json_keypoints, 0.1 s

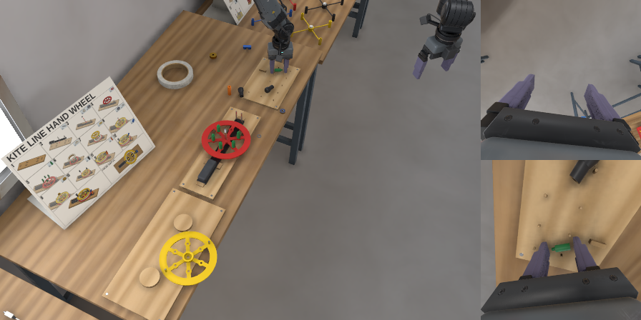R 5 -326 822, 0 0 -100, -28 -96 0, 45. L 462 -18 1117, 0 0 -100, 0 100 0, 94. Base. Camera 1260 -938 2097, -55 20 -81, 34 94 0
{"right": {"points": [5.7, -325.7, 942.3, 14.7, -294.4, 822.3, -3.9, -357.0, 822.3]}, "left": {"points": [462.4, -18.1, 1237.1, 462.4, 39.0, 1117.2, 462.4, -75.0, 1117.1]}, "base": [0.0, 0.0, 0.000]}

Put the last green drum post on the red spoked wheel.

{"right": {"points": [6.0, -325.5, 941.9, 9.3, -313.4, 821.9, 2.1, -337.7, 821.9]}, "left": {"points": [462.4, -18.2, 1237.3, 462.5, 38.8, 1117.3, 462.4, -75.2, 1117.3]}, "base": [0.1, 0.1, 0.000]}
